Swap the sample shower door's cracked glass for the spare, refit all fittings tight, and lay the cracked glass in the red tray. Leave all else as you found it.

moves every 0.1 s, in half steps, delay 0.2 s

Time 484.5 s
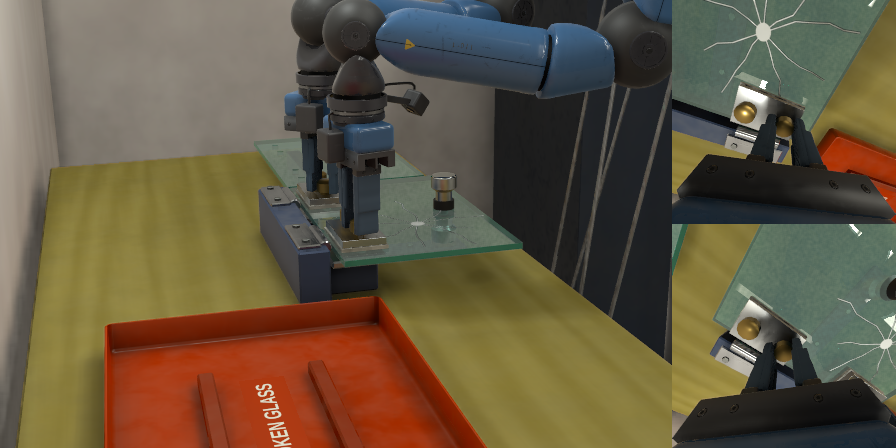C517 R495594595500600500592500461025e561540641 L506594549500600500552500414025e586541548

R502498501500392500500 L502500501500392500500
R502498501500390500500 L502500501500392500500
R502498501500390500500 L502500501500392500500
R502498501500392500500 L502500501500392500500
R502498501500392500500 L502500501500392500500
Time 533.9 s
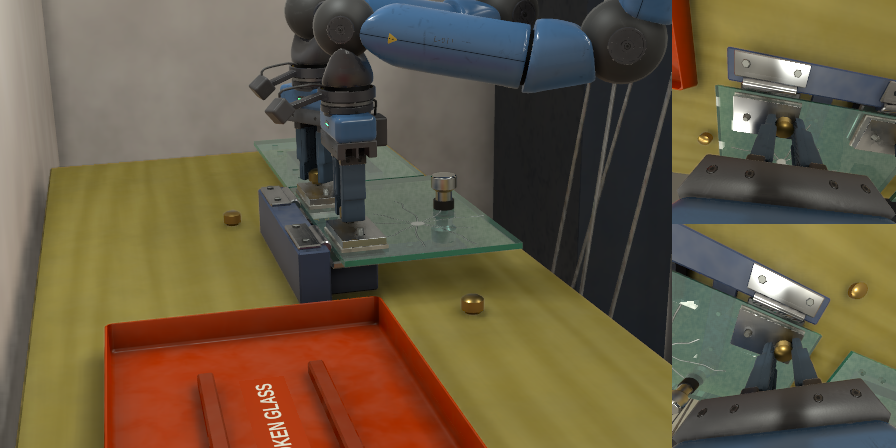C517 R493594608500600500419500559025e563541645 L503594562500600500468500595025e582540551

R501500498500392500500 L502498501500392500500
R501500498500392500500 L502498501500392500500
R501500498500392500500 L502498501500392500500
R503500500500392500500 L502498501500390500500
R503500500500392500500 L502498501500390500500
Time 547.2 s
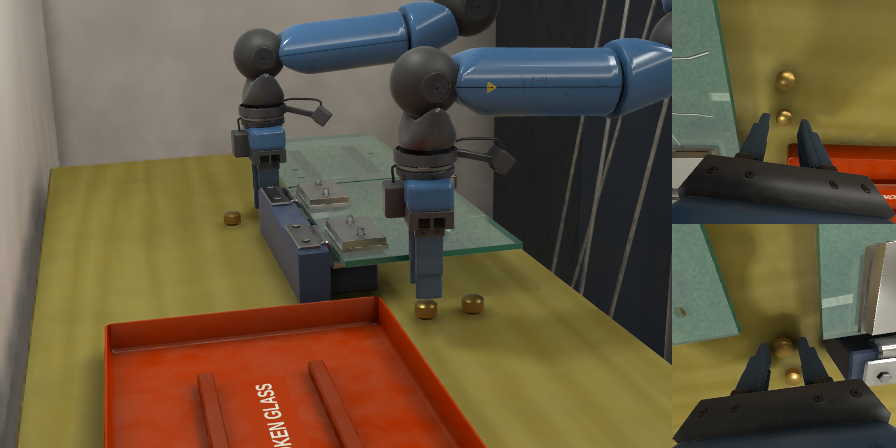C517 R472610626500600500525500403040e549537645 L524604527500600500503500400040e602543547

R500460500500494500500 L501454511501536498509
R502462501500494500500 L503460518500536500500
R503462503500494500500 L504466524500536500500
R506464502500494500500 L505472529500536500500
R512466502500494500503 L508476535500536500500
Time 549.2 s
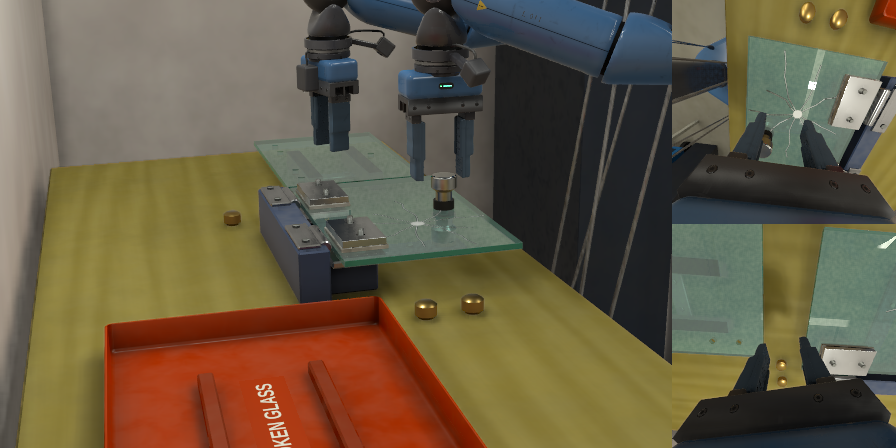C517 R498588632500600500547500412043e575543652 L532584571500600499401500483049e606543547

R525500504500496500500 L510502554500530500500
R516500503 L509502540500528500500
R509500502 L504502524501522498500
L502502510501512498500
L500502503
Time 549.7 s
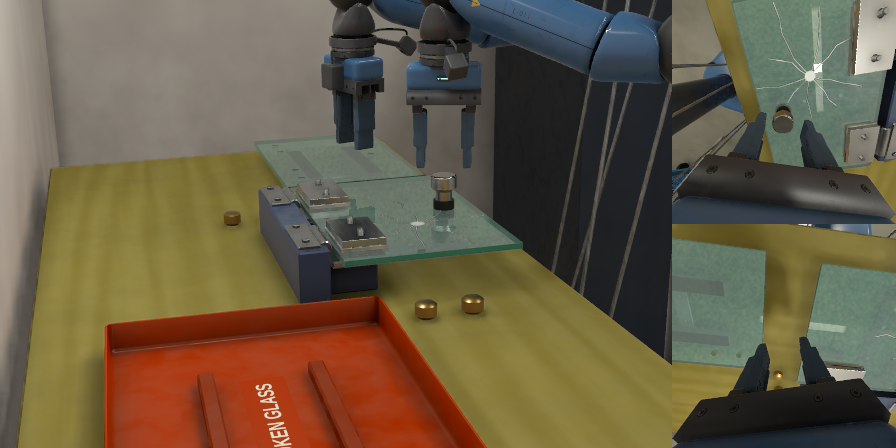C517 R506588634500600500551500414043e583543654 L535584586500600499401500514049e603543548

hold
hold
hold
hold
hold
L501508498
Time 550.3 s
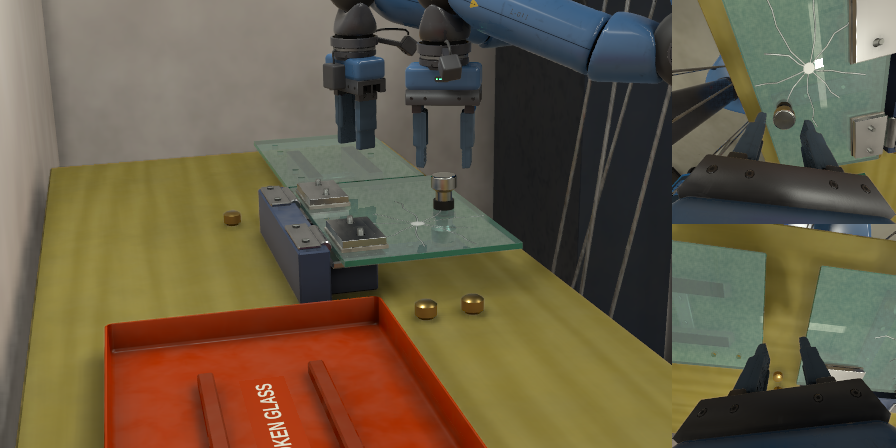C517 R507588634500600500551500414043e583543654 L535585587500600500402500519049e603543548

L501518498
L500526500
L500528500
L500526500
L500520500500502500472
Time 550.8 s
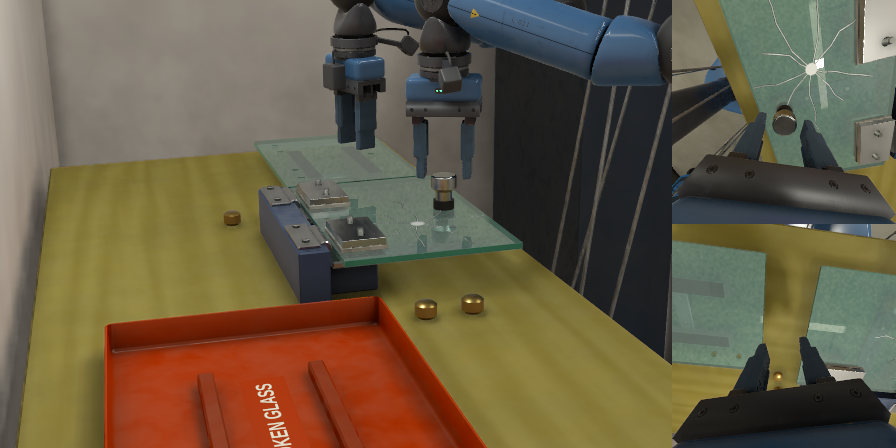C517 R506588634500600500551500414043e583543654 L535589587500600500402500519049e603543548

L500510500
L500504500
hold
hold
hold
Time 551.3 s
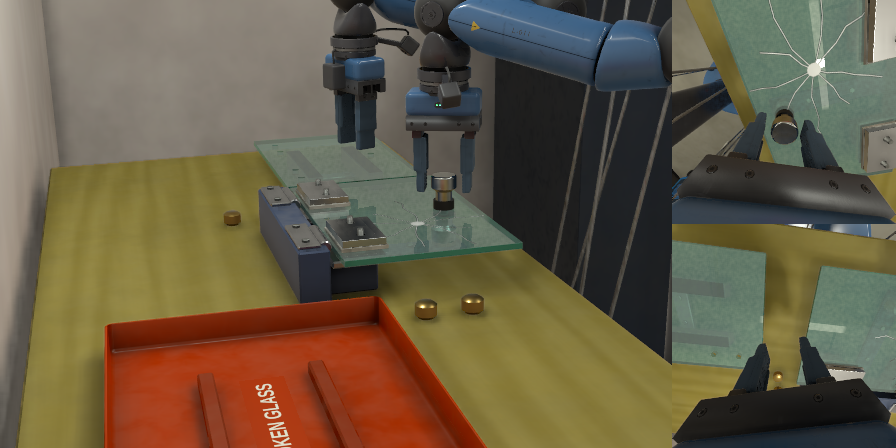C517 R506588634500600500551500414043e583543654 L535593587500600500402500520049e604543547

hold
hold
hold
L500498500500452500500
L500498500500406500500
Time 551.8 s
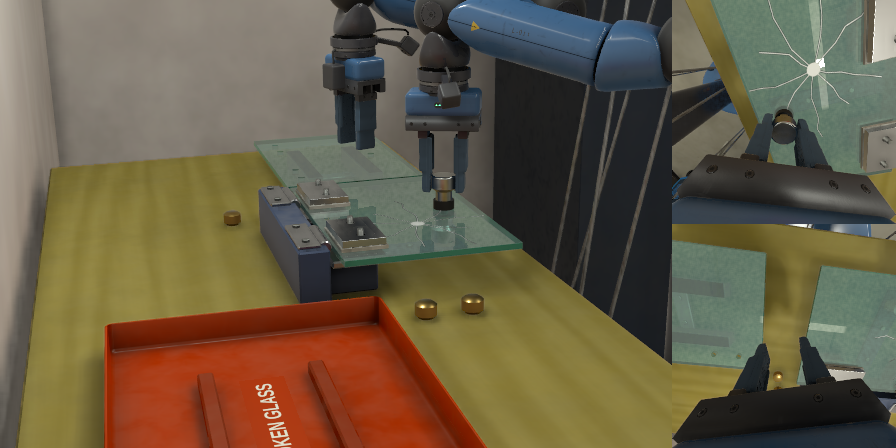C517 R506588634500600500551500414043e583543654 L535593587500600500402500520032e604543547

L500498500500394500500
L500498500500392500500
L500498500500392500500
L500498500500392500500
L500498500500392500500
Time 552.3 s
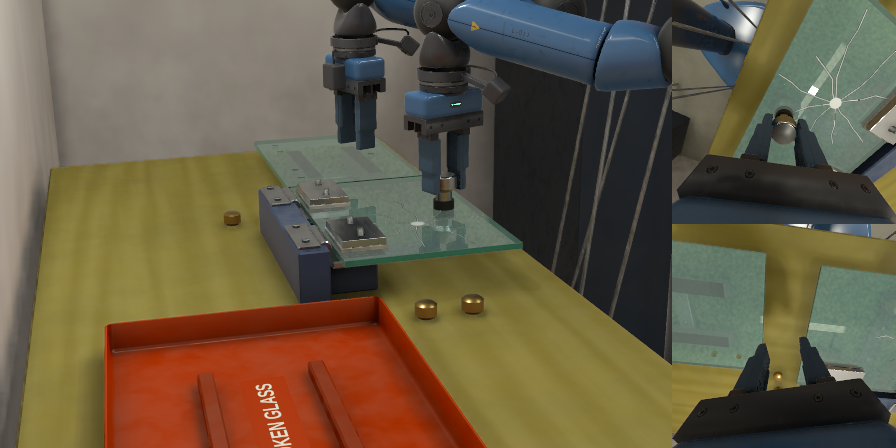C517 R506588634500600500551500414043e583543654 L535593587500600500429500430032e604543547

L500498500499392502500
L500498500499392502500
L500498500500390500500
L500498500500390500500
L500498500500392500500
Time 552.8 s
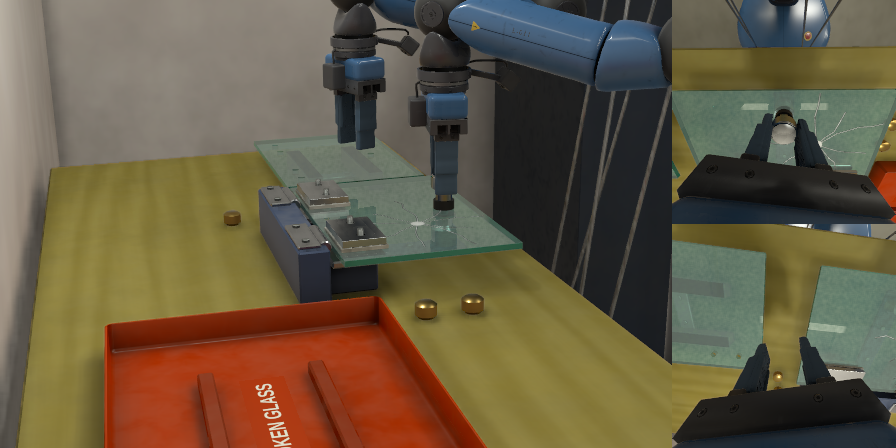C517 R506588634500600500551500414043e583543654 L535593587500600500525500403032e604543547

L500498500500392500500
L500498500500392500500
L500498500500392500500
L500498500500392500500
L500498500500392500500
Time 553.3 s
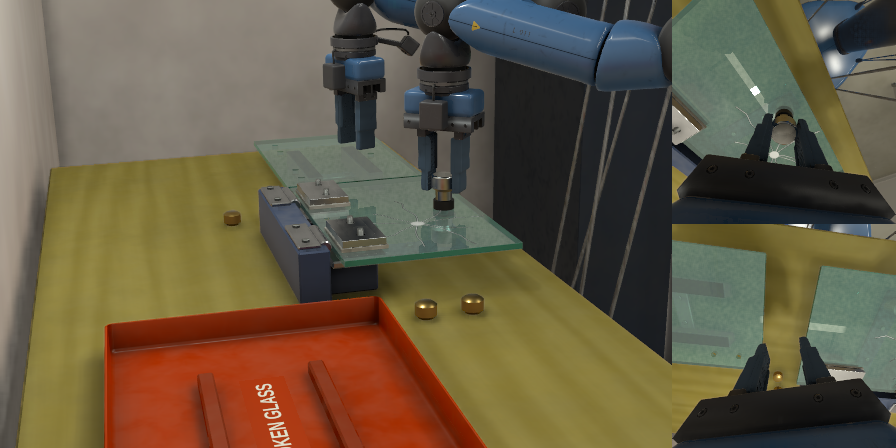C517 R506588634500600500551500414043e583543654 L535593587500600500593500463032e604543547

L500498500500392500500
L500498500500390500500
L500498500500398500510
L500498500500438500500
hold
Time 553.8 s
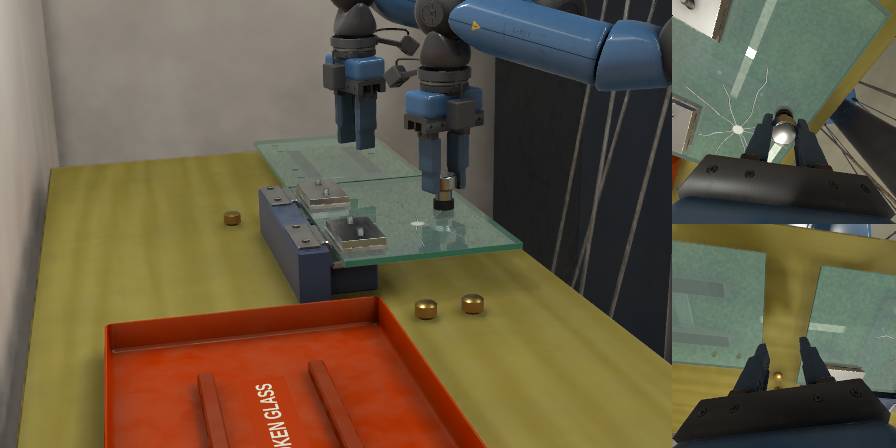C517 R506588634500600500551500414043e583543654 L535593587500600500579500561032e604543547

L500498500500496500500
hold
hold
L503500500500508500500
L503500500500548500500
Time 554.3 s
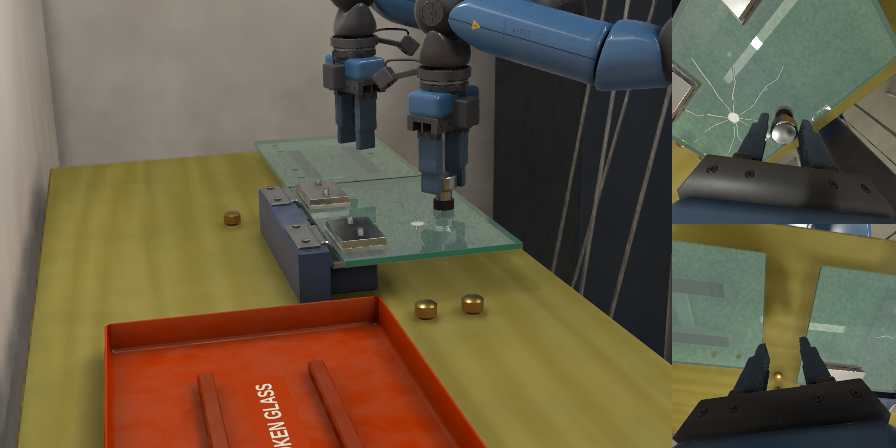C517 R506588634500600500551500414043e583542654 L535593587500600500566500575042e604543547

L500500500500588500500
L500500500500604500500
L500500500500608500500
L500500500500610500500
L500500500500608500500
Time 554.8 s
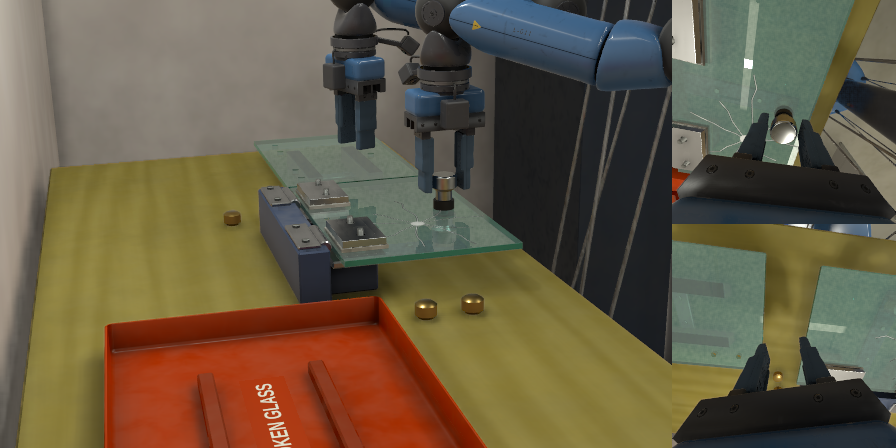C517 R506588634500600500551500414043e583543654 L535593587500600500598500518042e604543547

L500500500500608500500
L500500500500608500500
L500498500500608500500
L500498500500608500500
L500500500500608500500
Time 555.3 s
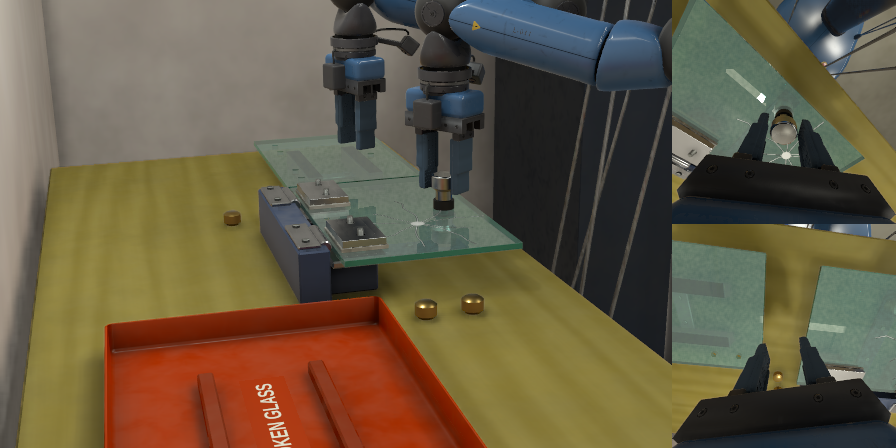C517 R506588634500600500551500414043e583543654 L535593587500600500565500424042e604543547

L500500500499610502500
L500500500499610502500
L502500501498608499500
L500500500498608499500
L500498500500608500500
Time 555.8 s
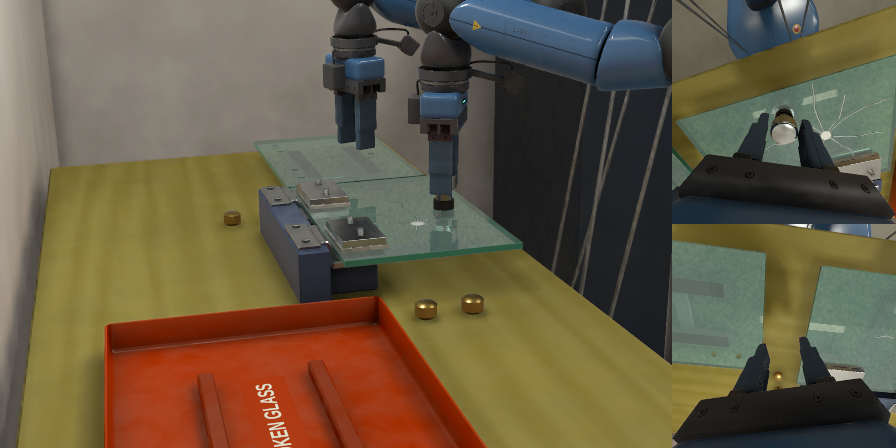C517 R506588634500600500551500414043e583543654 L535593587500600500466500406042e604543547

L500498500500608500500
L501500498500608500500
L500500500500608500500
L500500500500608500500
L500500500500608500500
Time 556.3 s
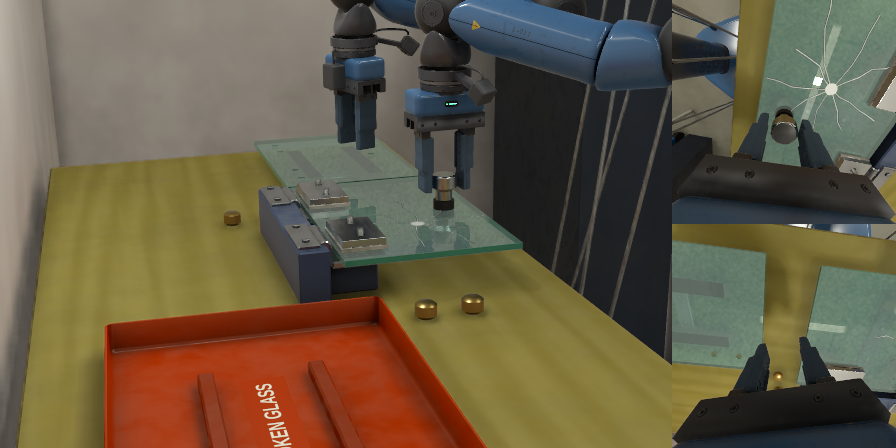C517 R506588634500600500551500414043e583543654 L535593587500600500402500482042e604543547

L500500500500608500500
L500500500500610500500
L500498500500608500500
L500498500500608500500
L500500500500608500500
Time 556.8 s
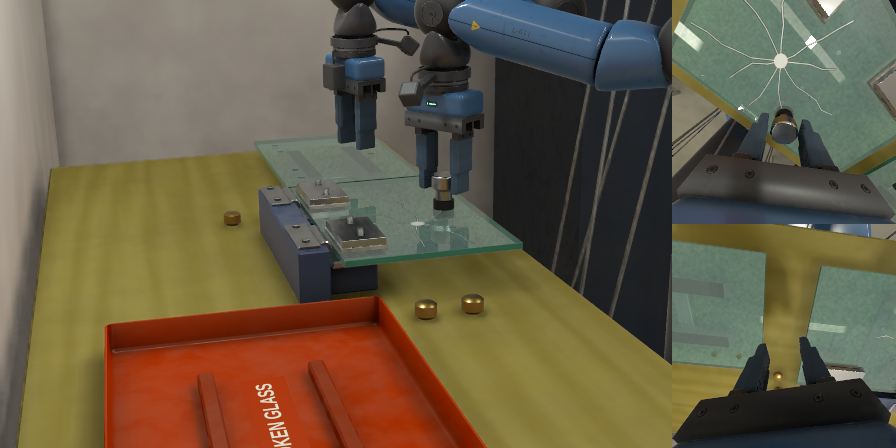C517 R506588634500600500551500414043e583543654 L535593587500600500435500576042e604543547

L500500500500608500500
L500500500500600500478
L502500501500562500500
L502500501500522500500
hold
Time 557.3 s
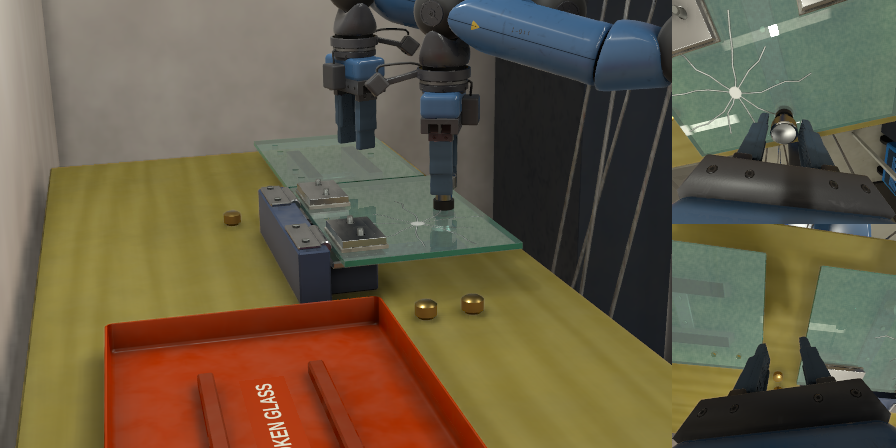C517 R506588634500600500551500414043e583543654 L535593587500600500526500597042e604543547

L500498500
hold
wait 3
L500498500502454501500
L500498500502406501500
L500498500500392500500
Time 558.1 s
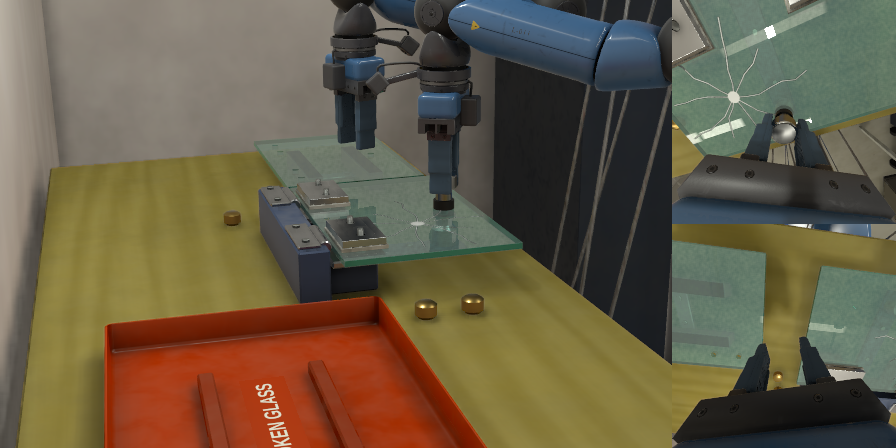C517 R506588634500600500551500414043e583543654 L535593587500600500525500597033e604543547

L500498500500392500500
L500498500500392500500
L500498500500392500500
L500498500502392501500
L500498500502390501500
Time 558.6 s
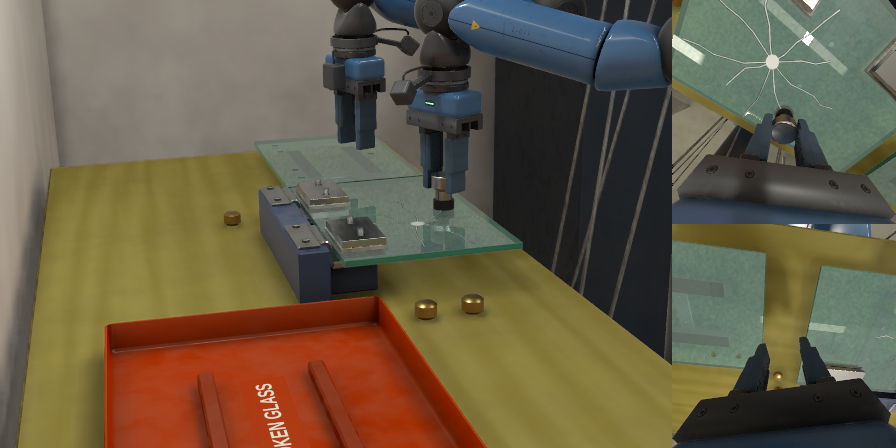C517 R506588634500600500551500414043e583543654 L535593587500600500430500572033e604543547

L500498500500390500500
L501498498500392500500
L501498498500392500500
L501498498499392502500
L501498498499392502500
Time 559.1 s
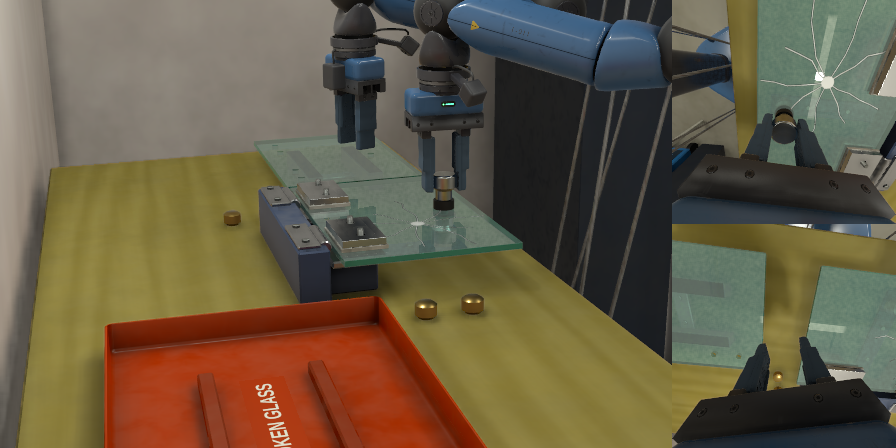C517 R506588634500600500551500414043e583543654 L535593587500600500403500475033e604543547

L501498498500390500500
L501498498500392500500
L503498500500392500500
L503498500500392500500
L503498500500392500500
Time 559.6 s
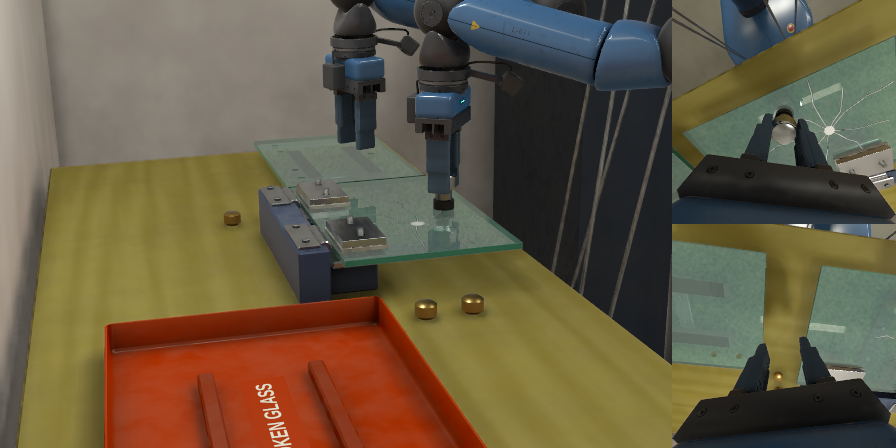C517 R506588634500600500551500414043e583543654 L535593587500600500473500404033e604543547

L503498500500392500500
L502498501500390500500
L502498501500390500500
L502498501500392500500
L502498501500392500500
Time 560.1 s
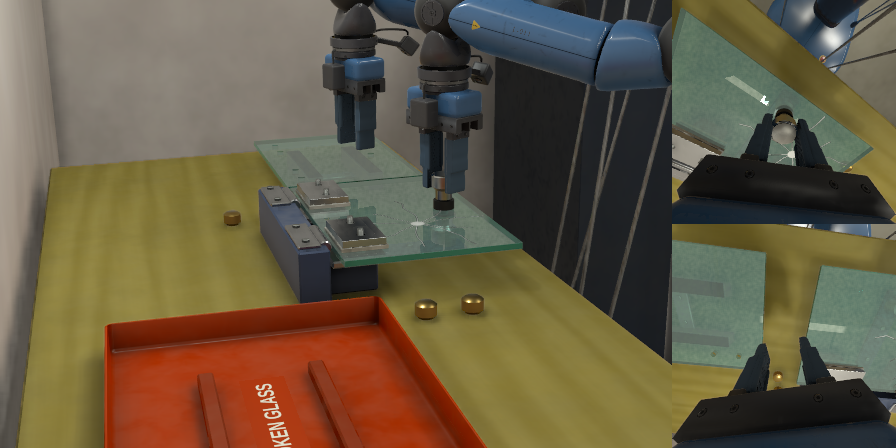C517 R506588634500600500551500414043e583542654 L535593587500600500570500429033e604543547

L502498501500392500500
L502498501500392500500
L502498501500392500500
L502498501500392500500
L502498501500400500510
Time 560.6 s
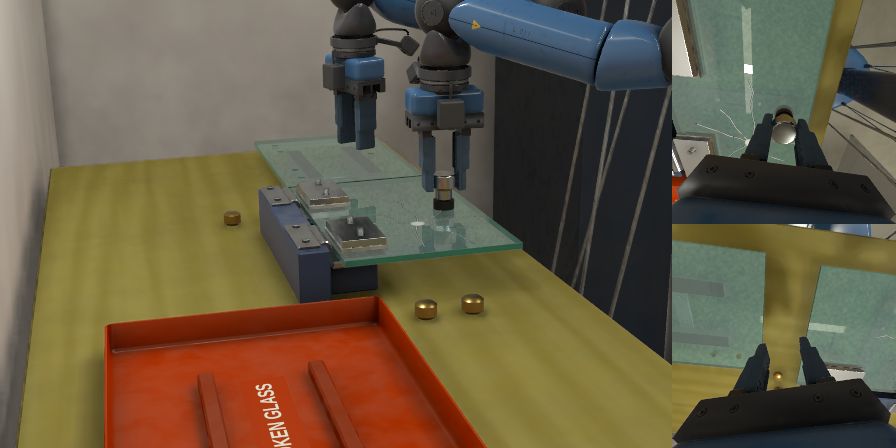C517 R506588634500600500551500414043e583543654 L535593587500600500597500525033e604543547

L502498501500438500500
L500498500500478500500
hold
hold
hold
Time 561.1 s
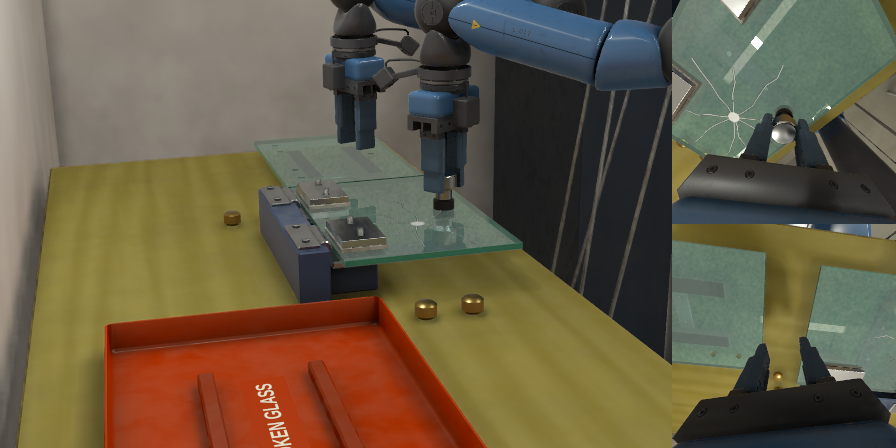C517 R506588634500600500551500414043e583542654 L535592587500600500567500575043e604543547

L500500500500508500500
L500500500500546500500
L500500500500588500500
L500500500500606500500
L502500501500608500500
